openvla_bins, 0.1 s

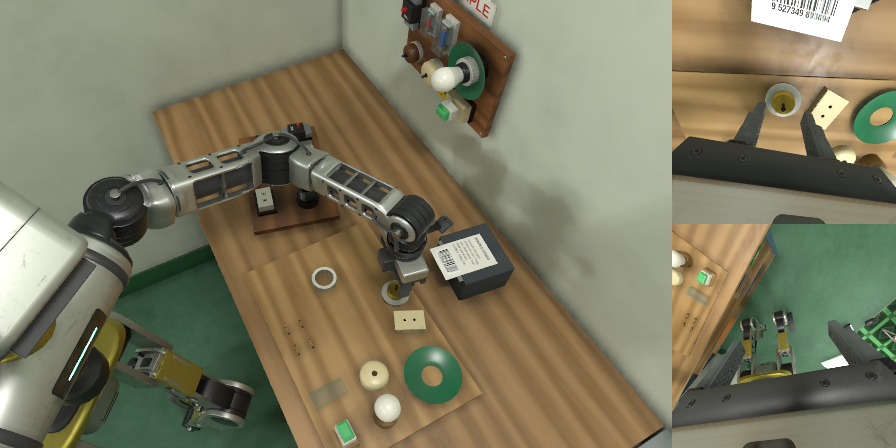R -146 354 489, 1 57 82, -22 80 -55, 110. L 124 111 971, 1 57 82, 29 78 -55, 47. Base. Camera 933, -1 -57 -82

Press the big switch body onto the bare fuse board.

128 128 128 128 128 128 255 127 130 131 128 128 128 109 128 128 128
